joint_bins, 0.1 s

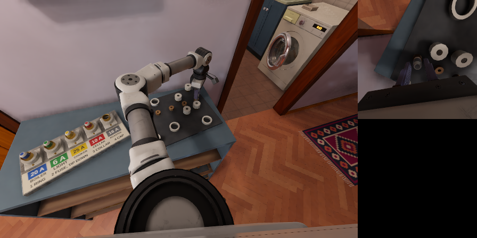R joints -24 91 96 77 88 84 64, 827 -144 855, -1 0 -100, -89 45 1, 33. Torso joints 636. Base. Camera 244 -5 1419, 60 -4 -80, -6 -100 0

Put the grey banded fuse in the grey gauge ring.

128 128 128 128 128 128 128 28 128 128 128 128
